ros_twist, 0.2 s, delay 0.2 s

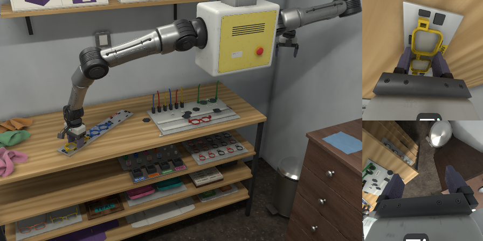R 241 -520 306, 0 0 -100, -57 -82 0, 94. L 248 709 30, 5 8 -100, 83 54 8, 49. Base. Camera -1198 810 959, 78 -36 -51, -42 -91 0

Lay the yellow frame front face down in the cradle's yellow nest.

right_twist: {linear: {x: 0.000, y: 0.000, z: 0.000}, angular: {x: 0.00, y: 0.00, z: 0.00}}
right_gripper: {position: 0.094}
left_twist: {linear: {x: 0.002, y: 0.009, z: -0.011}, angular: {x: -0.17, y: 0.13, z: 0.01}}
left_gripper: {position: 0.044}
cmd_vel: {linear: {x: 0.000, y: 0.000}, angular: {z: 0.00}}
